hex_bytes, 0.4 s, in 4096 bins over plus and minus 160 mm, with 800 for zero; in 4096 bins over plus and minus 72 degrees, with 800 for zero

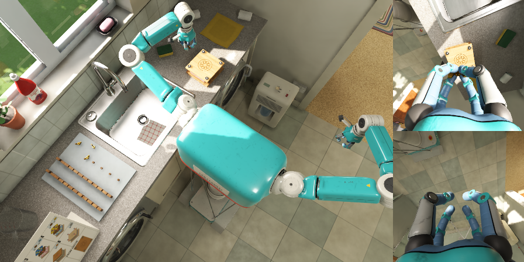R 668 1208 405, 0 100 0, 99 0 -13, 26, tips 0 -20 123, 20 0 123, 0 20 123, -20 0 123. L -73 1085 866, 1 100 1, -99 1 15, 8, tips 0 8 122, 10 0 123, 0 -13 123, -11 0 123. Base. Camera 1438, -2 93 35, 100 3 0

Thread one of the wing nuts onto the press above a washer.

7F97FC7FD800800800C9F80080080080080080080080080080080080076C8238C97FE8027C7FFF8008008008007F38008008008008008008007F58027FC
